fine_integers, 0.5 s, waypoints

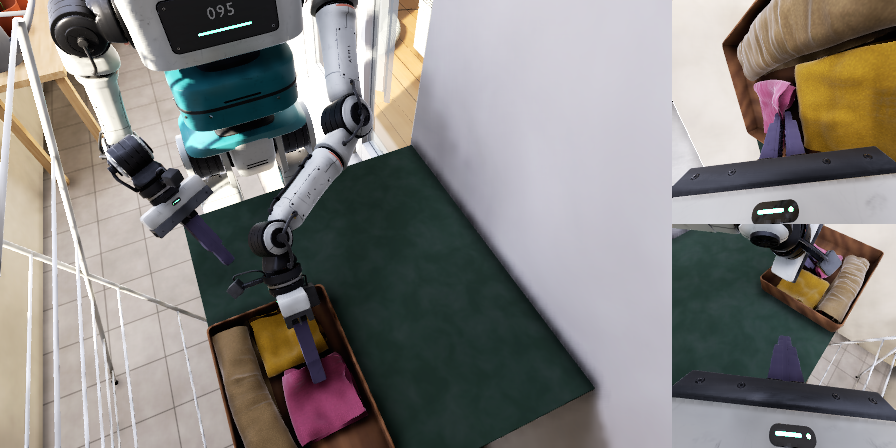R 413 -142 71, 54 35 -77, 49 -87 -5, 0. L 686 -50 26, 75 0 -67, -67 0 -75, 6. Base. Camera 897 -74 784, -54 19 -82, 38 92 -3
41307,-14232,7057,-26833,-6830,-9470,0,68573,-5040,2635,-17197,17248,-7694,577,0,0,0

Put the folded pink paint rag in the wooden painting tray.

41342,-14205,7031,-26859,-6822,-9459,0,68813,-5083,2964,-17181,17192,-7850,2077,-21,0,0
